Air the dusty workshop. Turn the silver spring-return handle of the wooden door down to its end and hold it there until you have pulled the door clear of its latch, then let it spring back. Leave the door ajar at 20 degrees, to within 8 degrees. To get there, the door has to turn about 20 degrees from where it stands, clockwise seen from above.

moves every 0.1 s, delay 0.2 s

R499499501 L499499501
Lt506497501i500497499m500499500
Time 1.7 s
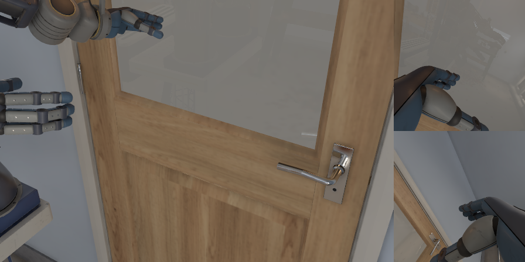C534 R451568374561524576579494439080t513490603i518589604m503590605r489590602e326537370 L481585474594534503507490401081t513510603i518411604m503411605r489410602e370536418

Lt531478501i501492497m500492499r500497499
Lt548452489i503480488m500481496r499489496
Lt541431472i504474481m500470487r497477488
Lt509426461i504477481m500472483r496475483
Lt488448469i502486487m500486490
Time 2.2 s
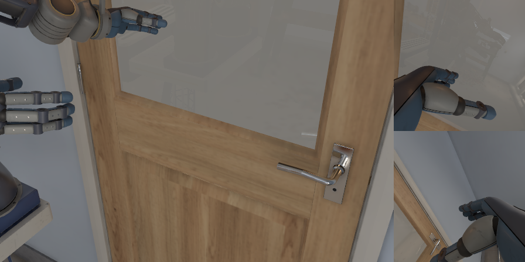C534 R451568374560524576579494439080t513490603i518589604m503590605r489590602e326537370 L481584474594534503507490401076t544490604i519403601m503401604r489406601e370536418

Li501496496m500491492r499493493
Lt491492497i500499499m500496496
Lt496498499i499516509m501507505r500503503
Lt500501501i498535509m501530514r501519511
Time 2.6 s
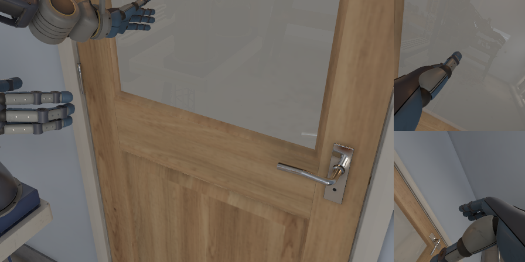C534 R451568374560524576579494439080t513490603i518589604m503590605r489590602e326537370 L481584474594534503507490401027t554418565i522382585m503374589r486381585e370536418

Lt502503502i498543501m501547509r502537510
Lt503502501i499531493m500543498r503540502
Lt502502502m500526493r502531495
Lm500510496
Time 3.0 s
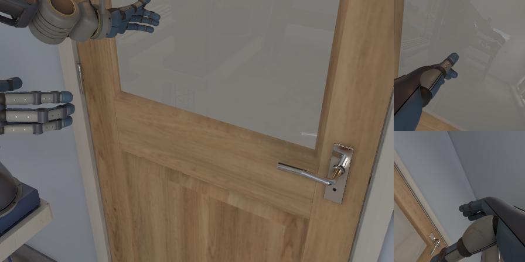C534 R451568374560524576579494439080t513490603i518589604m503590605r489590602e326537370 L481584474594534503507490401000t552417565i520418595m504403601r487402595e370536418

Lt500501501m500503498r500507497
Lt502502501m500501499r500503498
R499500499 L501501497501501501500t501501500
R498500497499500500500 L505504491503502502500
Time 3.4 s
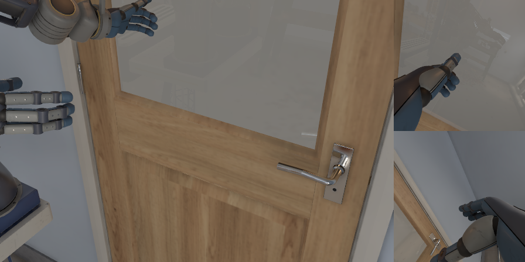C534 R451568374560524576579494439080t513490603i518589604m503590605r489590602e326537370 L481584474594534503507490401000t553419567i520432588m504429594r489433590e370536418

R498500493497501499500 L513509482506504504500
R497500489496502499500 L521514473509507506500
R496501487495502499500 L528518469512508507500
R496501486495501499500 L533520468513508508500
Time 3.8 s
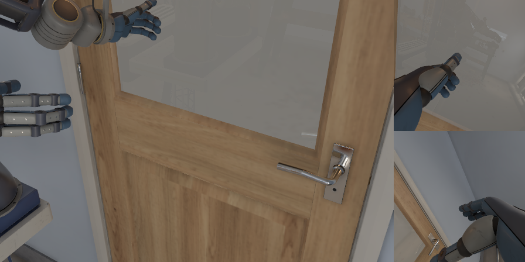C534 R451568373561525575579492439080t513490603i518589604m503590605r489590602e326537370 L484587470593537502504496400000t554420567i520432588m504429593r489434589e372535420

R496502486495501499500 L536522470512507508500
R495502486495502499500 L536524473512506507500
R495502486495502499500 L537526475512505507500
R495502486494502499500 L537527477512504507500
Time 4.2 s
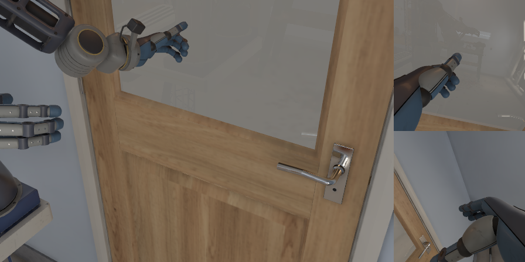C534 R450569366563530572577487438080t513490603i518589604m503590605r489590602e326537370 L498596456588548499492514401000t554420567i520432588m504429593r489434589e388533428

R495502487495502500500 L537529479513503507500
R494501489496501500500 L536531481514502507500
R495501491497501500500 L534533482515501506500
R497500494498501500500 L533534482516501506500e561533504
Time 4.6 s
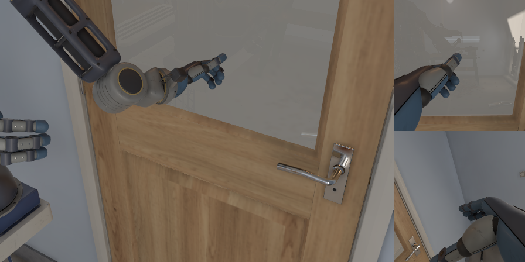C534 R448570360565535567575481437080t513490603i518589604m503590605r489590602e325537371 L515609445582557504483532407000t554420567i520432588m504429593r489434589e414537438

L532534482516501505500
R499499500499500499500 L530533483517501504500
L527530483517501503500
L524526483517501502500
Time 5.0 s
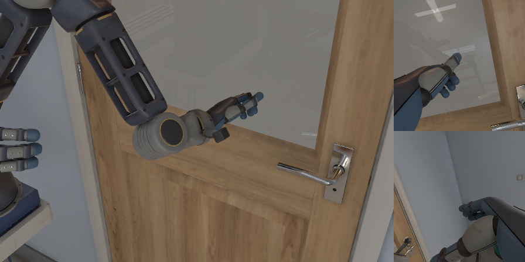C534 R447571357566537565574479436080t513490603i518589604m503590605r489590602e325537371 L530625437577562518478551417000t554420567i520432588m504429593r489434589e441551440

R498499501 L518519487514501502500
L511512491509501501500
L505505496505501500500
L501501499
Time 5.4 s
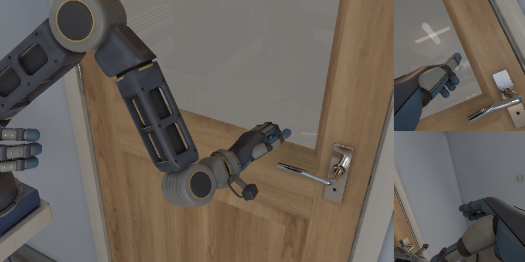C534 R447571357566537565574478437080t513490603i518589604m503590605r489590602e325537371 L541636430574559532475569432000t554420567i520432588m504429593r489434589e457566432

hold
L499499500
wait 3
R498499501 L499498502
hold
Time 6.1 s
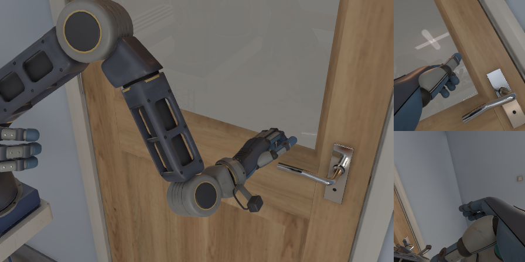C534 R447571357566537565574478437080t513490603i518589604m503590605r489590602e324537371 L542638429575557534474572436000t554420567i520432588m504429593r489434589e459569430

R498499501
hold
hold
L505501508
L512505517
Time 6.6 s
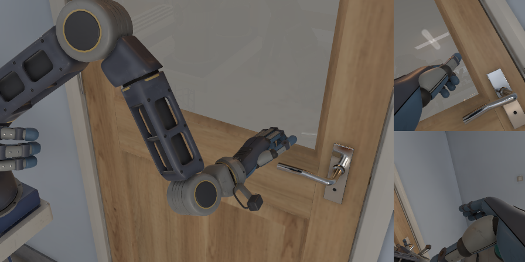C534 R446571357566537565574478437080t513490603i518589604m503590605r489590602e324537371 L542638429575557534474572436000t554420567i520432588m504429593r489434589e459568430

L519515521e513518512
L524525520
L522532510
L516532500
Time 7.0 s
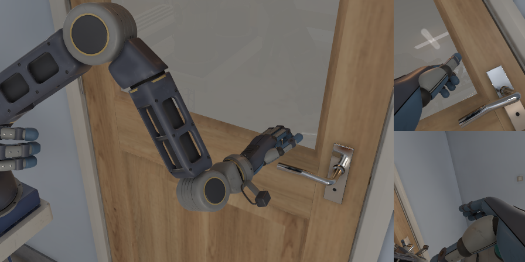C534 R446571357566537565574478437080t513490603i518589604m503590605r489590602e324537371 L548641435575557534474572436000t554420567i520432588m504429593r489434589e461572433

L510525496
L506516497
L502507499
L500501500
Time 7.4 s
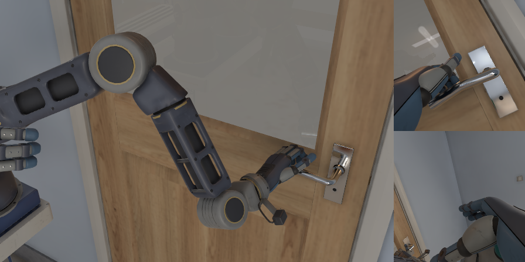C534 R446571357566537565574478437080t513490603i518589604m503590605r489590602e324537371 L556655437575557534474572436000t554420567i520432588m504429593r489434589e469585433

hold
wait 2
L500500501i499511494m500512494r501512494
L501501502
L501501503i499510494m500511493r501511493
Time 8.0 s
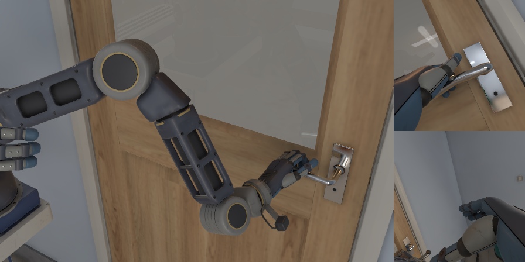C534 R446571357566537565574478437080t513490603i518589604m503590605r489590602e324537371 L557657436575557534474572436000t554420567i520433588m504430593r489435589e470587432

L502500504i500509493m500510492r500508492
L502500505i500508492m500509491r500503497
L502501505i500507492m500507491r500498502
L502501504499500498500i500505491m500506491r500496504
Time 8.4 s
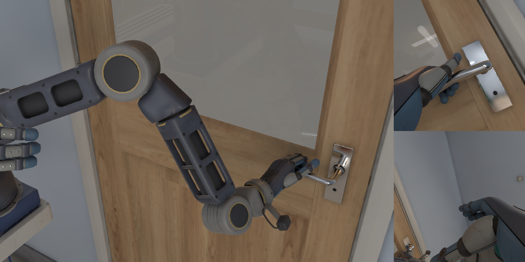C534 R446571357566537565574478437080t513490603i518589604m503590605r489590602e324537371 L558657437575557534474572436000t554420567i519447579m504446582r490449578e470588433

L502501503498500497500i500505491m500506490
L502504503496500494500i500504493m500506490
L503507502494500490500i500499502m500505490
L504508501492500487500i500499502m500504492r500502499
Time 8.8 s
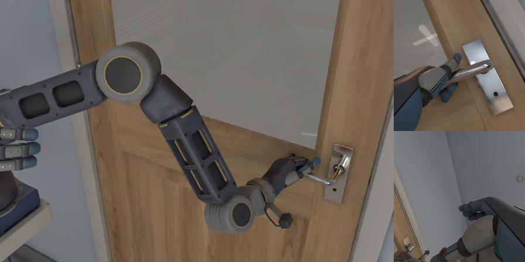C534 R446571357566537565574478437080t513490603i518589604m503590605r489590602e324537371 L559658439576556533476572434000t554420567i519455568m504454570r490446582e471589433

L505508500491501485500t499500500i500500499m500500499r500502498
L506509500491501485500t498499500i500501498m500500499r500503497e507523505
L506509499491501485500t497498500i500501497m500500498r500504497
L507508499490501484500t496498499i500501497r500504496
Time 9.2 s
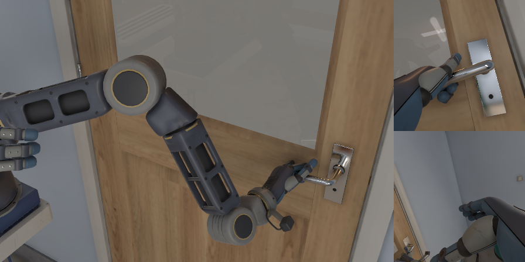C534 R446571357566537565574478437080t513490603i518589604m503590605r489590602e324537371 L561661438585544528490567426000t554419567i519455569m504458563r490447581e473595433

L507508498490502484500t498499500i500502496m500500497r500504496
L508508498490502484500t499500500m500500497r500504496
L508507498490502484500t498499500i500502496m500500496r500503497
L508506497491502484500i500501496m500500496r500503497
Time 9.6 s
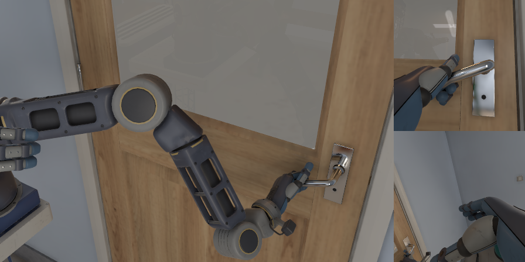C534 R446571357566537565574478437080t513490603i518589604m503590605r489590602e324537371 L564663436593528523503557418000t550418567i519457567m504458560r490452576e475605433

L508505497491502484500i500501496m500500496r500502497
L507504498493502488500i500501496m500500496r500502497
L504502499496502492500i500501496r501502497
R499499501 L503503496i500501496m500500496r501502497
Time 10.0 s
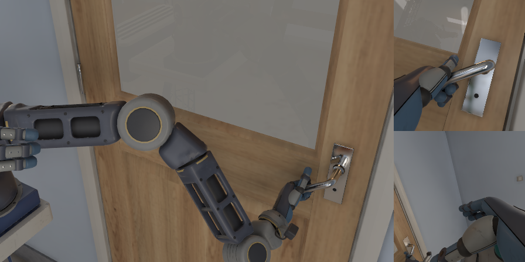C534 R446571357566537565574478437080t513490603i518589604m503590605r489590602e324537371 L566664435597512521514545412000t548417566i519459564m504460556r489455572e477614432

L500504493497503495500r500502497
L495504486497504496500i500501495m500499496r500502497
L490504479498505496500r500502497
L485504473498506496500m500499497r500502497
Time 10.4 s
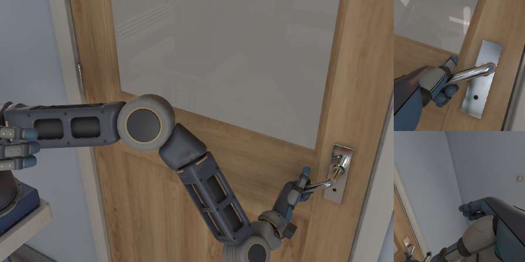C534 R446571357566537565574478437080t513490603i518589604m503590605r489590602e324537371 L566664434598510519513543411000t548417566i518461563m504461554r490456569e477614432

L483504470498506496500i501501496m500499497r500502497
L481504469498506496500r500501497
L479504469498506497500i500500496m500499497r500501497
L478503471500506499500i500500496r500501497e500500491
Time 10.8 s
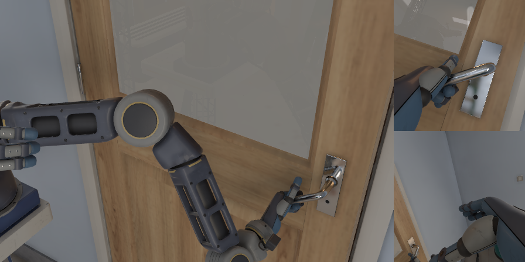C534 R446571357566537565574478437080t513490603i518589604m503590605r489590602e324537371 L559664424599510512506543410000t548417566i519463559m504461552r490457566e476610429

L476502473503506502500i500500496m500499497r500501497
L473499477507506506500i500500496m500499497r500501497
L470497479510506509500i500500496m500499497r500501497
L470495481511506510500m500499497r500501497
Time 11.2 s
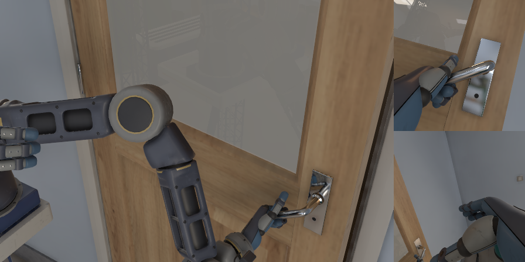C534 R446571357566537565574478437080t513490603i518589604m503590605r489590602e324537371 L548664413599516504496547412000t548417566i519464556m504461551r490458563e475606426

L469495482511506511500i500500496m500499497r500501497
L469494483512506511500m500499497r500500497
L470494483513506511500r500500497
L472494486513506511500i500500496m500499497r500500497
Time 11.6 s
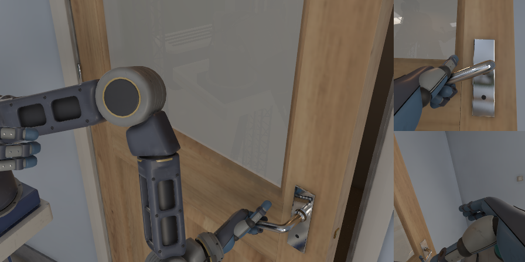C534 R446571357566537565574478437080t513490603i518589604m503590605r489590602e324537371 L535662405594533500479559422000t548417566i519464554m504462550r490458559e472595422

L475493489513505511500r500500497
L480492493513504511500m500499497r500500497
L483492495513504510500i501499496r500500497e490482498
L488494497510503507500m500498497r500500497
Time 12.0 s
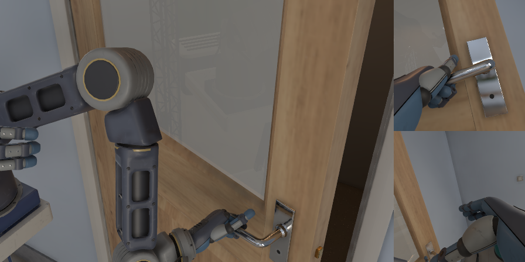C534 R446571357566537565574478437080t513490603i518589604m503590605r489590602e324537371 L523660400587549502463569437000t548417566i518465552m504463548r490458556e467584418

L492496498506502505500
L496498500503502503500m500498497r500500497
Li500499497
hold
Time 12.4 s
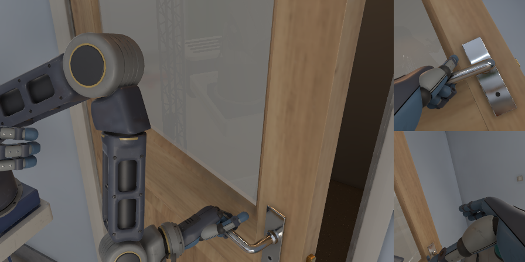C534 R446571357566537565574478437080t513490603i518589604m503590605r489590602e324537371 L519657398582557508455572448000t548417566i519465551m504463547r490459554e463578417

Lm500498497r500500497
Lm500499498
L497499500t501501500i500499507m500501509r500500507
L495498500t503501500i499489526m500493530r500491526
L494497499t504502501i500470535m500472542r499476534
L495497498t505503501i500466527m501468534
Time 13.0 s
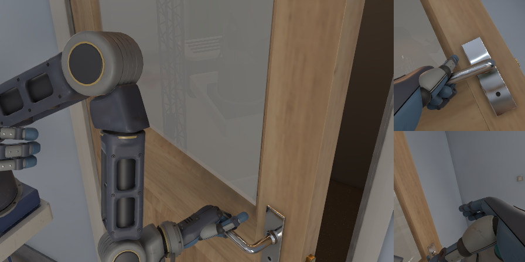C534 R446571357566537565574478437080t513490603i518589604m503590605r489590602e324537371 L519657398581558507454572448000t549417566i519466556m504465552r490461557e463577417

L495497498i501479509m501477516r499485510
L495496498t502501500i501491502m499487505r500491503
L497494496m500493502r500495501
L499491492
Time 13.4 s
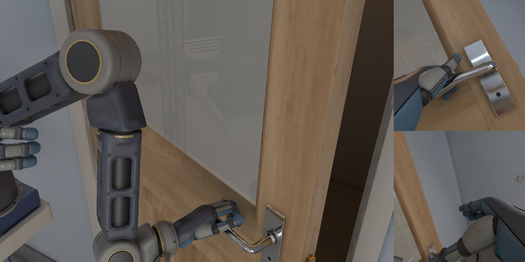C534 R446571357566537565574478437080t513490603i518589604m503590605r489590602e324537371 L517656397582557507454572448000t554420567i519434587m505435592r489438588e462576417

L501485491m500498500
L502479491
L501472488
L498466483
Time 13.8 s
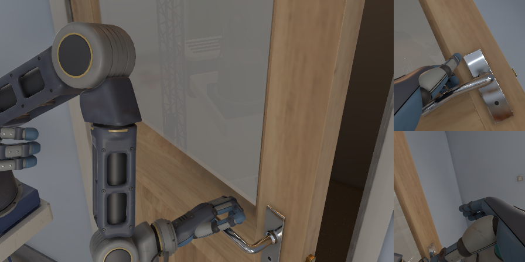C534 R446571357566537565574478437080t513490603i518589604m503590605r489590602e324537371 L517651394582557506454572448000t554420567i519433588m504430593r489434589e460573416

L491466477e482480496
L484470471e484485492
L480475468
L479480469
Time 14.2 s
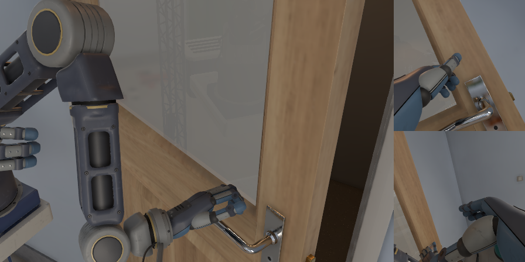C534 R446571357566537565574478437080t513490603i518589604m503590605r489590602e324537371 L514638385582557506453572448000t554420567i519433588m504429593r489434589e453564415

L483486476
L489491485
L494496494
hold
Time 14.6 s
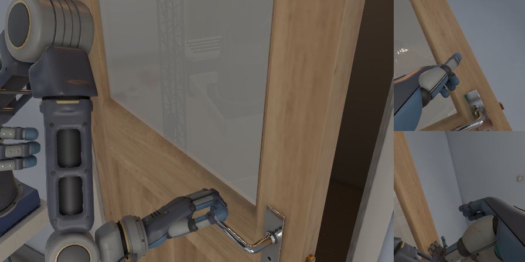C534 R446571357566537565574478437080t513490603i518589604m503590605r489590602e324537371 L507630373582557506454572448000t554420567i519433588m504429593r489434589e447560409

L499499501
hold
hold
hold
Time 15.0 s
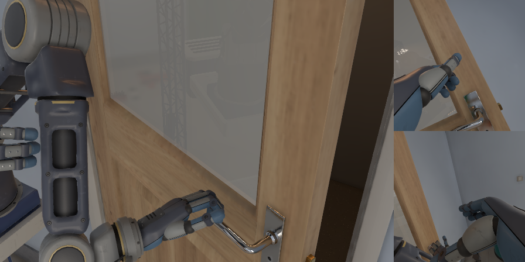C534 R446571357566537565574478437080t513490603i518589604m503590605r489590602e324537371 L506630372582557506453572448000t554420567i519433588m504429593r489434589e446560408

hold
hold
hold
hold
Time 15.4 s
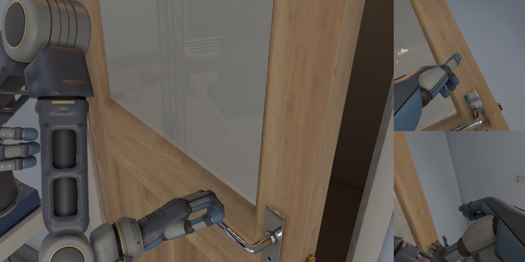C534 R446571357566537565574478437080t513490603i518589604m503590605r489590602e324537371 L506630372582557506453572448000t554420567i519433588m504429593r489434589e446560408

done
